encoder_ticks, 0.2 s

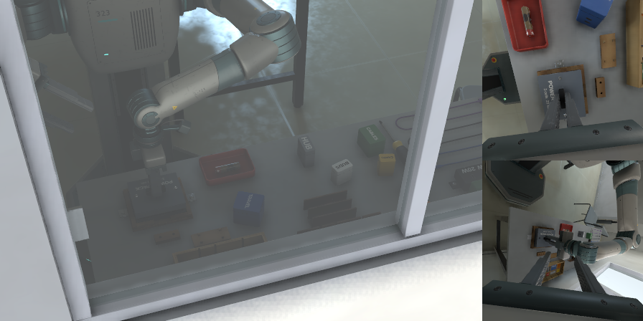R joints 101 54 -70 101 -50 80 -125, 554 -179 329, 0 71 -71, 0 71 71, 60. L joints 105 11 -106 98 103 -75 -7, 558 -32 58, 0 0 -100, 100 0 0, 13. Torso joints 597. Base. Camera 1875 -185 1446, -68 19 -70, 28 96 -1
3202,2667,1246,3196,1481,2960,621,60,3244,2175,845,3165,3224,1190,1973,13,597,0,0,2048

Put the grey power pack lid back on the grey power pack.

3202,2667,1246,3196,1481,2960,621,60,3242,2170,846,3161,3224,1189,1975,0,597,0,0,2048
